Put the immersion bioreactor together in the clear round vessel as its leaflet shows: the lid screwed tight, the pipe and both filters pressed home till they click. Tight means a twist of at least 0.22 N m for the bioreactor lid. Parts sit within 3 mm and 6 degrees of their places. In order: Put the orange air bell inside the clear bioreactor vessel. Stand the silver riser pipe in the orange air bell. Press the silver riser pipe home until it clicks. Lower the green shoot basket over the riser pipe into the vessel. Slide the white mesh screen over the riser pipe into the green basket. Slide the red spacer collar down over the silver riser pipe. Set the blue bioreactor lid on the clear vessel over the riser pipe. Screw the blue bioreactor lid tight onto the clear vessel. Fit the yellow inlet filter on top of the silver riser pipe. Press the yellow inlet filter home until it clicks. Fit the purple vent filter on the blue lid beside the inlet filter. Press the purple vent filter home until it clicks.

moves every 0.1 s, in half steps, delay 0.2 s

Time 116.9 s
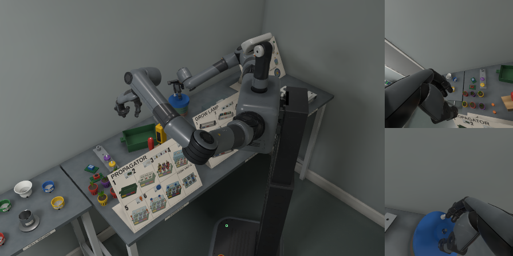C539 R474796704500600500466500594050t516513623i527580625m506580624r487541564e568722689 L433707537500600500598500478033t517478624i526428625m506429624r487460567e502682458

R498500499500410500500
R497500501499420502500
R499502502499428502500
R499500502500440500500
R499500502500450500500
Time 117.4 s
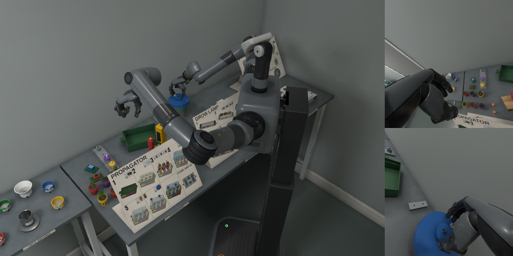C539 R474796704500600500406500535049t517514623i527580625m506579624r487540567e577709689 L433707537500600500598500478033t517478624i526428625m506429624r487460567e502682458

R499498502500452500500
R500500500501452498500
R499502497501446498500
R499502497500440500500e482546505
R499502497500438500500
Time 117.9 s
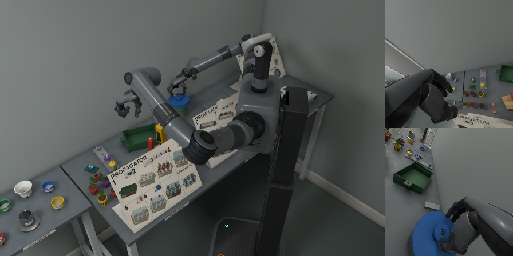C539 R474796704500600500401501487049t517514623i527580625m506579624r487540567e574707689 L433707537500600500598500478033t517478624i526428625m506429624r487460567e502682458

R501512498500444500500e477558499
R500520500500454500500
R502526501498472499500 L500500500
R500524500500488500500
R499520497
